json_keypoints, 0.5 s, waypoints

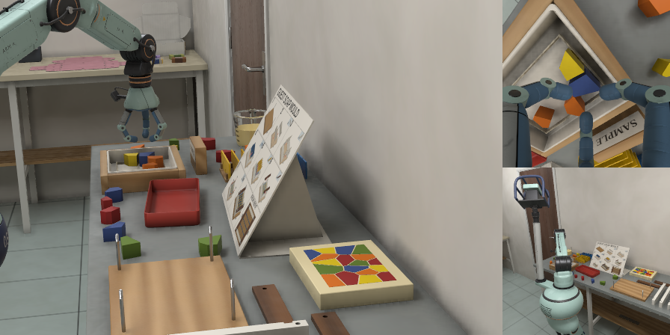R 438 506 83, 1 4 -100, 96 28 2, 38, tips 0 -27 133, 23 13 133, -23 13 133. Base. Camera 241 -1685 586, 21 94 -26, 97 -23 -3
{"arm": {"points": [437.5, 501.8, 202.8, 410.5, 498.0, 82.4, 466.0, 514.3, 83.4], "thumb": [0.0, -27.3, 133.1], "index": [23.2, 12.9, 132.9], "middle": [-23.3, 13.4, 132.7]}, "base": [0.0, 0.0, 0.000]}

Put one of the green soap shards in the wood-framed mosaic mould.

{"arm": {"points": [438.2, 478.7, 204.9, 415.4, 475.1, 84.6, 462.0, 490.9, 85.4], "thumb": [0.0, -24.3, 131.6], "index": [19.7, 10.9, 131.4], "middle": [-19.8, 11.4, 131.2]}, "base": [0.0, -0.1, 0.000]}
